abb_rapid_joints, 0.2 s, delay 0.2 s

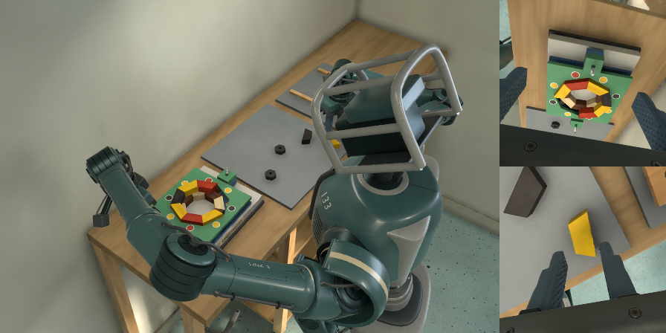R joints 116 119 -110 122 -99 98 39, 230 -508 88, 0 0 -100, -57 -82 0, 35. L joints 128 32 -126 80 -41 78 108, 510 157 255, -7 -28 -96, 97 -26 0, 110. Torso joints 405. Base. Camera 6 758 1139, 27 -66 -70, -93 -38 0
T_ROB_R: MoveAbsJ [115.8,119.2,-110.4,121.5,-99.1,98.3,38.7], vmax, fine, tool0;
T_ROB_R: g_MoveTo 34.7;
T_ROB_L: MoveAbsJ [127.6,31.5,-126.1,79.6,-40.5,77.9,108.5], vmax, fine, tool0;
T_ROB_L: g_MoveTo 110.0;
Set_torso [405.1];
Set_base [0.0,0.0,0.0];

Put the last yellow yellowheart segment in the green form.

T_ROB_R: MoveAbsJ [115.5,119.6,-114.7,121.0,-101.5,94.2,38.9], vmax, fine, tool0;
T_ROB_L: MoveAbsJ [127.6,31.4,-126.0,79.5,-40.5,78.1,108.5], vmax, fine, tool0;
Set_torso [403.9];
Set_base [0.1,-0.1,0.0];
